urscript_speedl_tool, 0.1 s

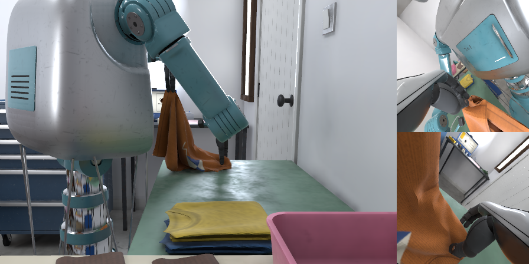R 91 284 1223, 0 100 0, 12 0 99, 52, tips 15 13 124, 21 80 125, 4 80 125. L -99 25 1181, 0 97 -25, -7 25 97, 0, tips 13 -44 122, 21 -55 124, 5 -54 124. Base. Camera 1097, 0 15 99, 100 -1 0

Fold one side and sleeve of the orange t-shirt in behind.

speedl(in_tool([0.001, -0.003, 0.006, 0.00, 0.00, 0.00]), a=5) # right
rq_move(117) # right
set_thumb([0.000, 0.000, 0.000]) # right
set_index([0.000, 0.000, 0.000]) # right
set_middle([0.000, 0.000, 0.000]) # right
speedl(in_tool([0.000, 0.000, 0.000, 0.00, 0.00, 0.00]), a=5) # left
rq_move(255) # left
set_thumb([0.000, 0.000, 0.000]) # left
set_index([0.000, 0.000, 0.000]) # left
set_middle([0.000, 0.000, 0.000]) # left
set_base([0.000, 0.000, 0.00])
